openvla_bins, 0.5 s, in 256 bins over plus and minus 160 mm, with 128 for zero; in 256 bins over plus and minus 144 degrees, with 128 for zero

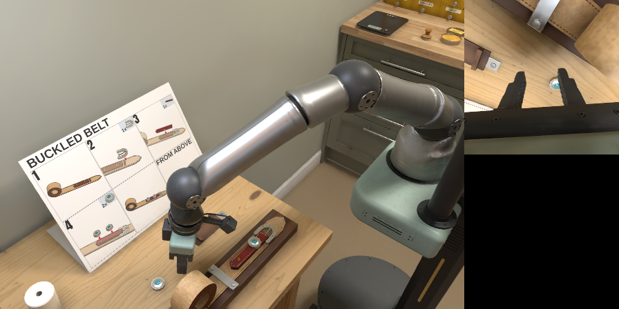R -106 229 876, -11 75 66, -6 65 -75, 43. Camera 818, 0 -75 -66

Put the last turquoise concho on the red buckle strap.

87 149 127 127 95 101 100
